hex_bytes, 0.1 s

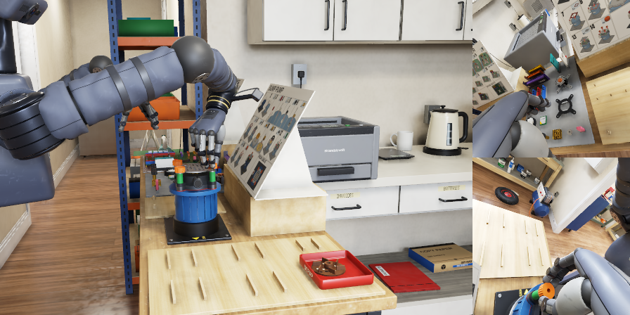R -64 249 1158, -3 100 -3, -39 -4 -92, 18, tips 16 29 125, 24 61 125, 7 62 126, -10 43 56, -22 42 51. L -321 206 1515, 0 100 0, -85 0 -53, 96, tips 15 12 123, 21 -106 124, 4 -106 125, -13 -107 122, -28 -104 102. Base. Camera 446, 0 20 98, 100 1 0

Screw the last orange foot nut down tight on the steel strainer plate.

800800800800800800F77800800800800800800800800800800800800800800800800800800800800800000800800800800800800800800800800800800800800800800800800
